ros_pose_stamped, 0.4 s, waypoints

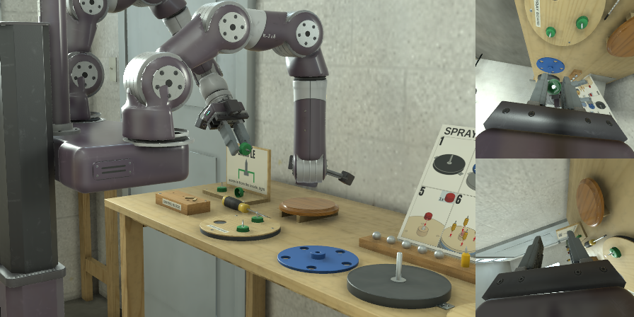R 534 -79 171, 66 74 -14, -19 -2 -98, 48. L 415 36 204, 0 -64 -77, 100 1 0, 28. Base. Camera -526 -1237 447, 58 80 -17, 81 -59 1
right_pose: {position: {x: 0.5336, y: -0.0795, z: 0.1709}, orientation: {x: -0.688, y: 0.314, z: -0.195, w: 0.625}}
right_gripper: {position: 0.0484}
left_pose: {position: {x: 0.4152, y: 0.0364, z: 0.2039}, orientation: {x: 0.662, y: 0.667, z: -0.242, w: 0.241}}
left_gripper: {position: 0.0284}
base: {forward: 0.0000, left: 0.0000, turn_left: 0.000}

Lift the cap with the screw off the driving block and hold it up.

right_pose: {position: {x: 0.4601, y: -0.0364, z: 0.1905}, orientation: {x: -0.673, y: 0.102, z: -0.065, w: 0.729}}
left_pose: {position: {x: 0.4157, y: 0.0365, z: 0.2034}, orientation: {x: 0.662, y: 0.667, z: -0.243, w: 0.240}}
left_gripper: {position: 0.0225}
